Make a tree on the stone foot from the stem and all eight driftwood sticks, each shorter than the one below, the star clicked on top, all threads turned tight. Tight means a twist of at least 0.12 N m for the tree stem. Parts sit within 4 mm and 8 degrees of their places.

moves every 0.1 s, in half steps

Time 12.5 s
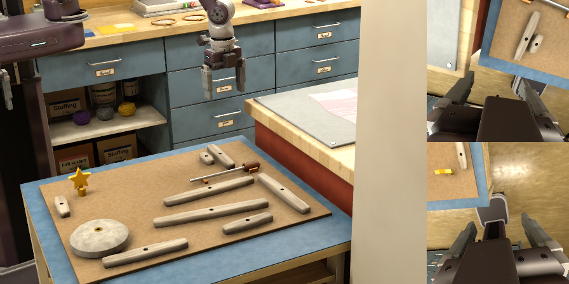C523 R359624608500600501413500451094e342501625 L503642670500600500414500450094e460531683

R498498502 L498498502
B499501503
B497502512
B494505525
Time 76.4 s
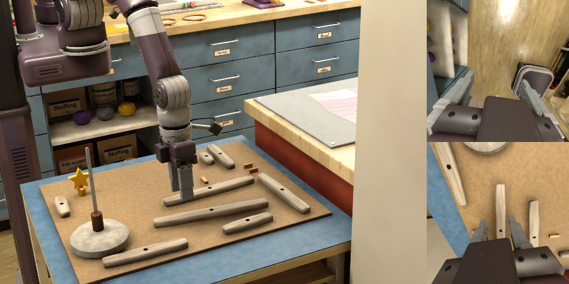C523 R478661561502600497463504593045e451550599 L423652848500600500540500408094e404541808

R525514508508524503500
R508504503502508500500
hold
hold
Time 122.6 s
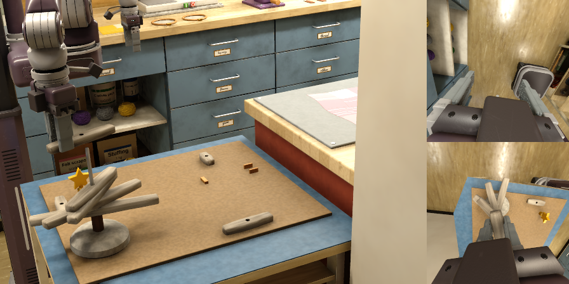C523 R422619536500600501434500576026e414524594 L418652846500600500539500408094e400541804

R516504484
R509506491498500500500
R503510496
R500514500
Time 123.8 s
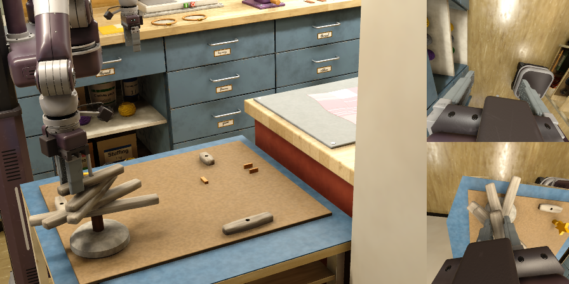C523 R424642535500600500435500576026e416538586 L418651846500600500539500408094e400541804

hold
hold
hold
R500500500500500500518
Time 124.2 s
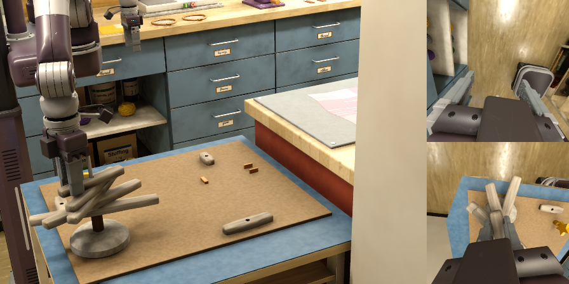C523 R424642535500600500435500576029e416539586 L418652846500600500539500408094e400541804

hold
hold
hold
R498494500
R498478500
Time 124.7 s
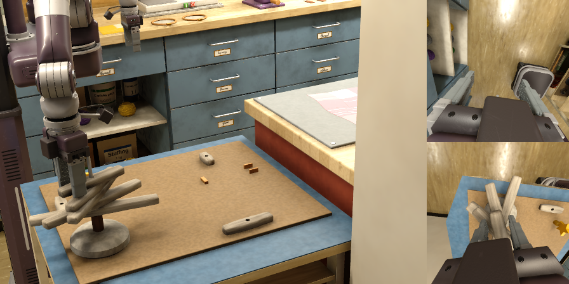C523 R424642535500600500435500576044e416539586 L418651846500600500539500408094e400541804

R498456502
R500434502
R500418500
R500412502
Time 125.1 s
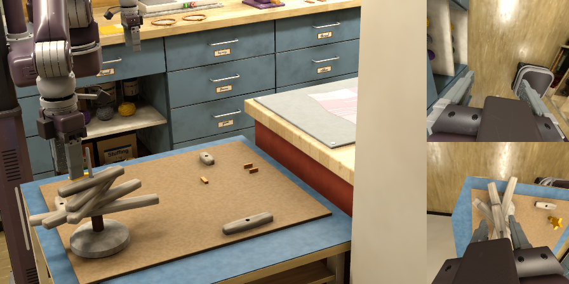C523 R424632535500600500435500576044e416531590 L418651846500600500539500408094e400541804

R498416502
R498432500
R500452500
R500474500
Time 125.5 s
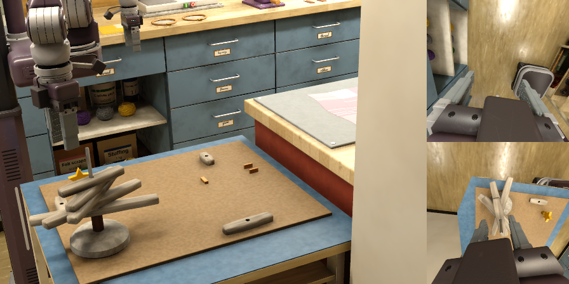C523 R424615535500600499434501576044e415524594 L418652846500600500539500408094e400541804

hold
R500498500
hold
B501500500
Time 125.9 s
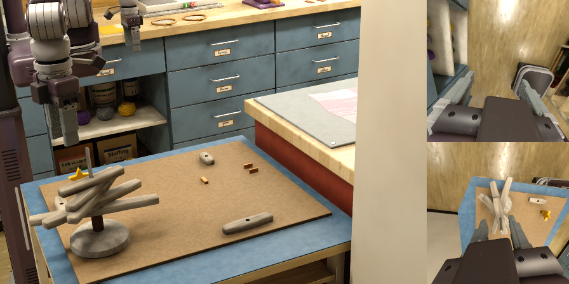C523 R424614535500600500434500575044e415523595 L418651846500600500539500408094e400541804

B509500500
B524500500
B540499500
R511498506 B549499501
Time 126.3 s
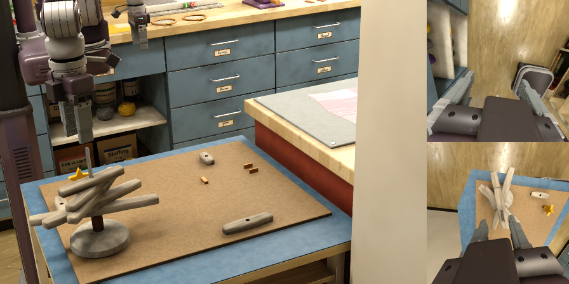C523 R433614538501600500434500576044e423523598 L428651849501600500539500408094e408541808

B549499501
B540500500
B525500500
hold
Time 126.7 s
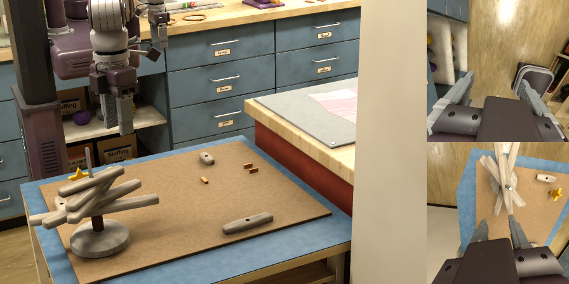C523 R449614545500600500434500575044e439524604 L443652856500600500539500408094e423541814

hold
hold
hold
hold
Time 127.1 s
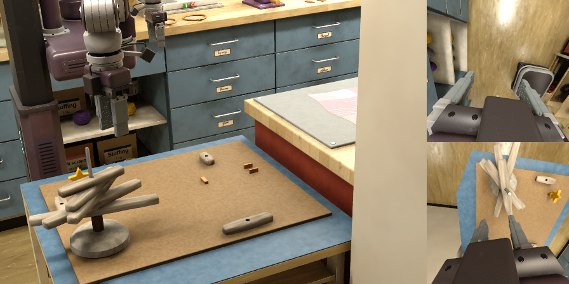C523 R447614544501600500434500575044e439523604 L441651855500600500539500408094e423541814

hold
hold
hold
R520518501500502500500
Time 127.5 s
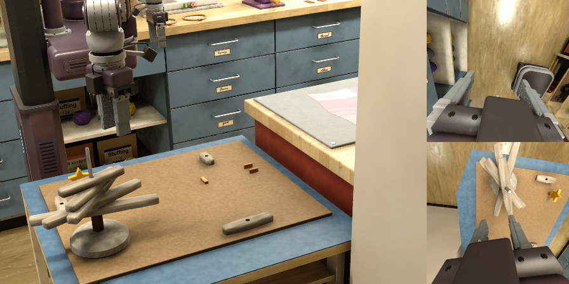C523 R447614544500600500434500575044e439523604 L442652855500600500539500408094e423541814

R548540505500504500500
R572562506500508500500
R584570506500508500500
R590576507500510498500
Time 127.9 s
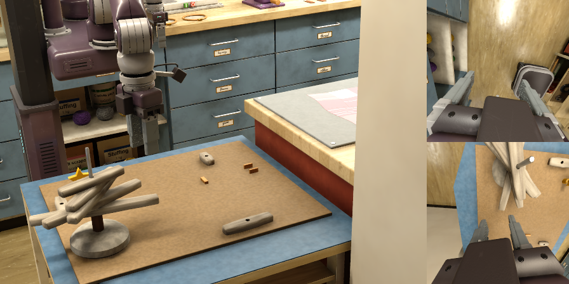C523 R460625545500600501438499578044e446530601 L442652855500600500539500408094e423541814

R590576507498510498500
R590576509498510498500
R590574509498510498500
R590576507498512498500
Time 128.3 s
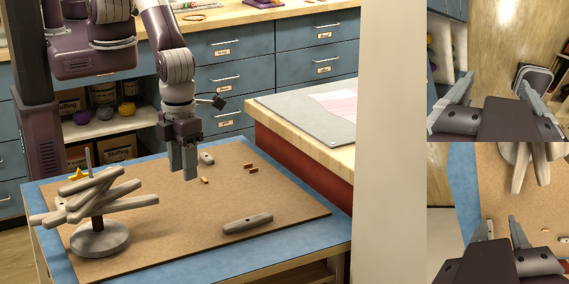C523 R481643547500600501445499583044e458543598 L442652855500600500539500408094e423541814

R590576507498512500503
R590576507498512500500
R586572506498512498500
R572560506498510498500
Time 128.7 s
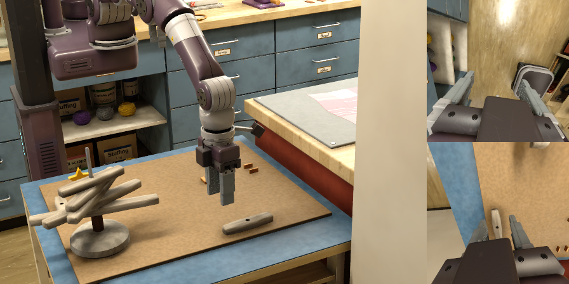C523 R498657548499600501451499587047e469561597 L442652855500600500539500408094e423541814

R554544504498508498500
R530524502
hold
hold
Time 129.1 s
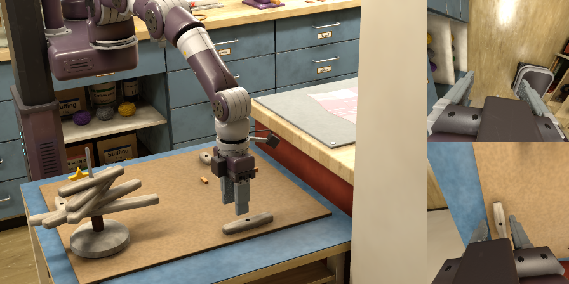C523 R505664549500600500454500589047e473570598 L442652855500600500539500408094e423541814

hold
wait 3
R496498499
hold
hold
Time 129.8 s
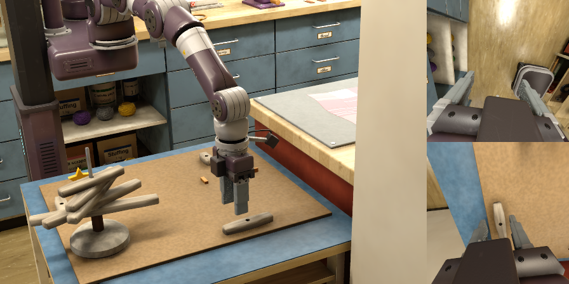C523 R505664549500600500454500589047e473569598 L442652855500600500539500408094e423541814

hold
R500524502500502500500
R501552504
R501564506
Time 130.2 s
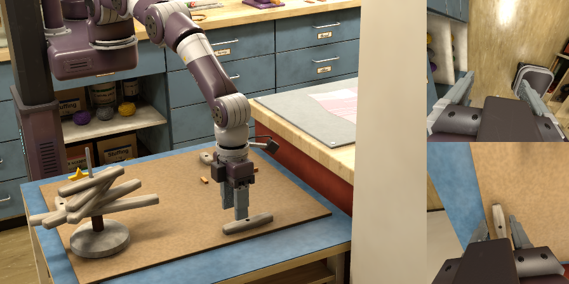C523 R505669549500600500455500589047e473574598 L442652855500600500539500408094e423541814

R500554502
R498534502
R498514500
R500504500
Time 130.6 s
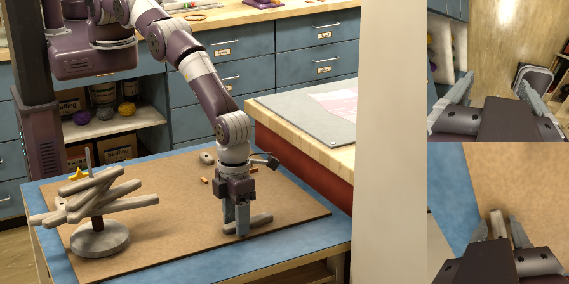C523 R505677549500600500455500589047e473582598 L442651855500600500539500408094e423541814

hold
hold
R498496500500500498460
R498496500500500498460
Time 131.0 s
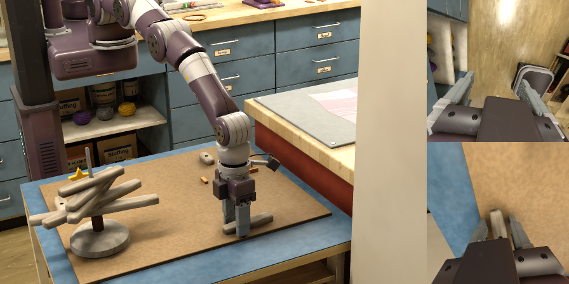C523 R505677549500600500455500589038e473583598 L442652855500600500539500408094e423541814

R498498500500500500462
hold
hold
hold
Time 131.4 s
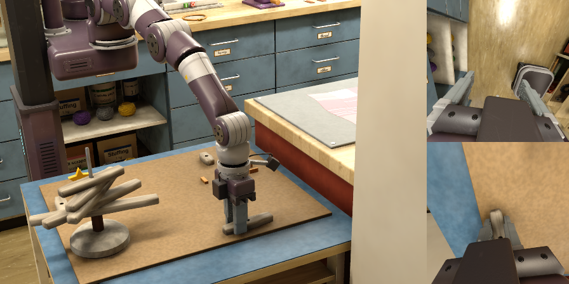C523 R505677549500600500455500589026e473583598 L442652855500600500539500408094e423541814

R498470502
R494442501500502500500
R474420500500506500500
R447416503500512500500
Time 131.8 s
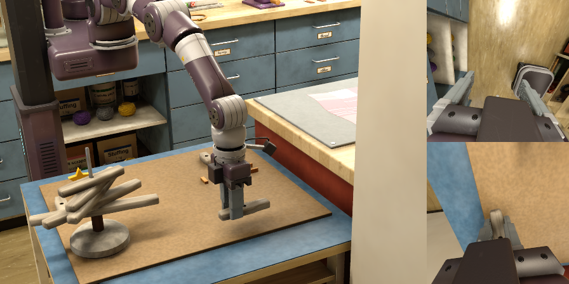C523 R504668549500600499457501590026e472571597 L442652855500600500539500408094e423541814

R425418502500516500500
R413426502502518500500
R407430501502520500500
R407432499502522502500
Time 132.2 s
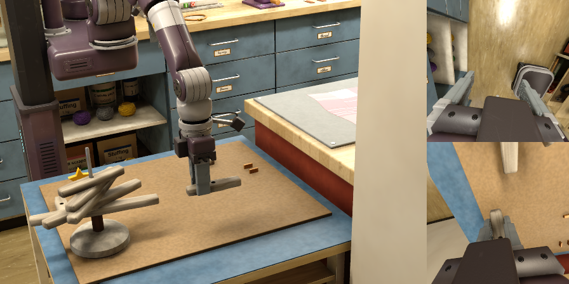C523 R487653549501600499468501595026e463551598 L442652855500600500539500408094e423541814

R407432501502522502500
R407432501502522502500
R407432501502524500500
R407432499502524500500
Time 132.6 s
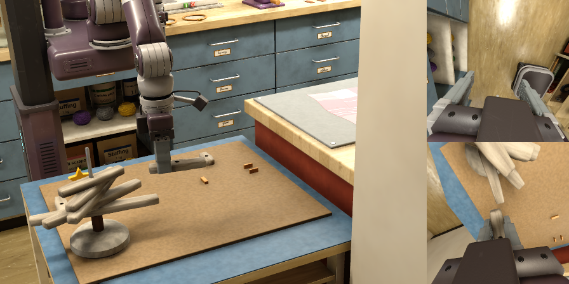C523 R466637549501600499486501599026e452537600 L442652855500600500539500408094e423541814

R407432501502524502500
R407434501502524502500
R407434501500526502500
R405436501500526500500
